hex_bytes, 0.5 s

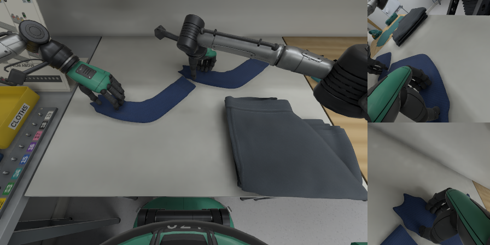R 52 394 456, 1 100 0, 45 0 89, 36, tips 15 21 125, 21 73 125, 4 72 125, -12 73 122, -28 75 109. L -253 394 303, -1 100 -2, -97 0 24, 50, tips 15 -14 124, 21 -79 125, 4 -79 125, -13 -80 122, -28 -82 110. Base. Head 0 48. Camera 1210, 0 86 51, 100 0 0

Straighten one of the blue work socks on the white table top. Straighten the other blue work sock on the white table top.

82C76F6A482481E5299E17FF8077F280D7F18008007FD7F0800800800800800800800800800800800800787800800800800800800800800800800800800800800800800800800800800
